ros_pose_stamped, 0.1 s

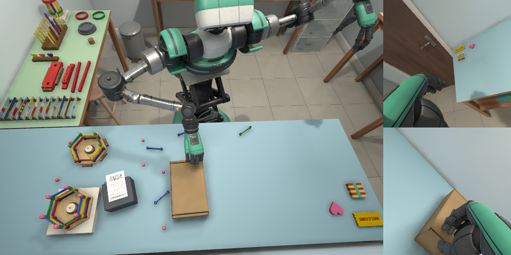R 505 -261 110, 10 -6 -99, 98 -15 11, 16, tips 15 31 124, 21 63 125, 4 63 125, -12 63 121, -28 65 110. L 359 458 400, 1 0 -100, -100 0 -1, 96, tips 15 12 123, 21 -106 124, 4 -106 125, -13 -107 122, -28 -104 102. Base. Camera 768 -404 912, -44 19 -88, 37 93 1
right_pose: {position: {x: 0.5048, y: -0.2609, z: 0.1095}, orientation: {x: 0.757, y: 0.651, z: 0.019, w: 0.058}}
right_gripper: {position: 0.0164}
right_thumb: {thumb_x: 0.0151, thumb_y: 0.0313, thumb_z: 0.1241}
right_index: {index_x: 0.0207, index_y: 0.0627, index_z: 0.1254}
right_middle: {middle_x: 0.0039, middle_y: 0.0626, middle_z: 0.1254}
right_ring: {ring_x: -0.0122, ring_y: 0.0631, ring_z: 0.1214}
right_little: {little_x: -0.0281, little_y: 0.0653, little_z: 0.1097}
left_pose: {position: {x: 0.3593, y: 0.4579, z: 0.3998}, orientation: {x: -0.707, y: 0.707, z: -0.004, w: 0.003}}
left_gripper: {position: 0.0960}
left_thumb: {thumb_x: 0.0151, thumb_y: 0.0120, thumb_z: 0.1231}
left_index: {index_x: 0.0211, index_y: -0.1057, index_z: 0.1242}
left_middle: {middle_x: 0.0040, middle_y: -0.1062, middle_z: 0.1253}
left_ring: {ring_x: -0.0125, ring_y: -0.1069, ring_z: 0.1216}
left_little: {little_x: -0.0281, little_y: -0.1044, little_z: 0.1022}
base: {forward: 0.0000, left: 0.0000, turn_left: 0.000}

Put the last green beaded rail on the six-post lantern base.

right_pose: {position: {x: 0.5077, y: -0.2008, z: 0.1042}, orientation: {x: 0.725, y: 0.687, z: 0.020, w: 0.043}}
right_gripper: {position: 0.0165}
right_thumb: {thumb_x: 0.0154, thumb_y: 0.0313, thumb_z: 0.1242}
right_middle: {middle_x: 0.0040, middle_y: 0.0621, middle_z: 0.1255}
right_ring: {ring_x: -0.0121, ring_y: 0.0631, ring_z: 0.1214}
right_little: {little_x: -0.0280, little_y: 0.0652, little_z: 0.1097}
